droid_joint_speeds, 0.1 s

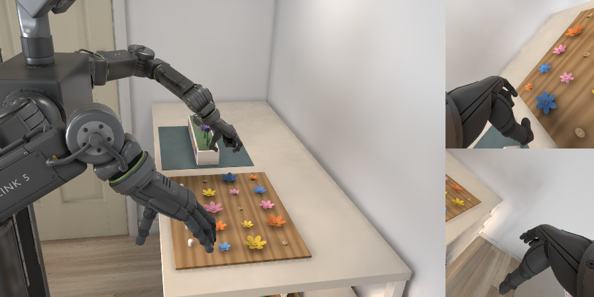R joints -63 71 91 126 87 -81 17, 360 -440 286, 0 0 -100, 100 0 0, 81, tips 13 -10 103, 18 89 104, 3 90 105, -11 90 102, -24 88 86. L joints 82 67 -98 118 48 -55 59, 507 252 94, -1 1 -100, -99 10 1, 30, tips 13 -10 91, 13 -68 92, 5 -37 63, -8 -33 55, -17 -33 50. Torso joints 724. Base. Camera 376 -924 661, 9 90 -42, 100 -8 4

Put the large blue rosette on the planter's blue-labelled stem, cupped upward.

[0.00, 0.00, 0.00, 0.00, 0.00, 0.00, 0.00, 0.00, 0.000, 0.000, 0.000, 0.000, 0.000, 0.000, 0.000, 0.000, 0.000, 0.000, 0.000, 0.000, 0.000, 0.000, 0.000, -0.20, -0.24, -0.01, -0.19, -0.24, 0.09, 0.14, 0.62, 0.000, 0.000, 0.000, 0.000, 0.000, 0.000, 0.000, 0.000, 0.000, 0.000, 0.000, 0.000, 0.000, 0.000, 0.000, 0.000, 0.000, 0.000, 0.00]
